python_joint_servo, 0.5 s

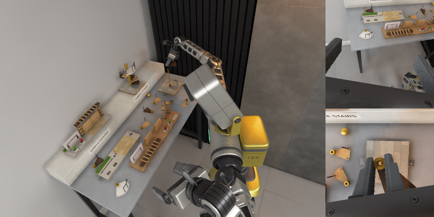R joints 81 93 -62 55 -87 80 -29, 354 -733 230, 49 -9 -87, -19 -98 0, 16. L joints 55 102 12 108 -39 92 -6, 250 313 510, 59 -56 -58, -72 -70 -6, 110. Torso joints 423. Base. Camera 171 659 1153, 14 -70 -70, -99 -7 -12
right.servo_j([1.413, 1.629, -1.079, 0.957, -1.510, 1.390, -0.498])
right.gripper.move(0.016)
left.servo_j([0.966, 1.788, 0.210, 1.890, -0.685, 1.603, -0.110])
left.gripper.move(0.110)
torso.move(0.423)
base.move(0.000, 0.000, 0.000)

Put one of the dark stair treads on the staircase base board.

right.servo_j([1.375, 1.659, -1.134, 0.992, -1.445, 1.317, -0.493])
right.gripper.move(0.000)
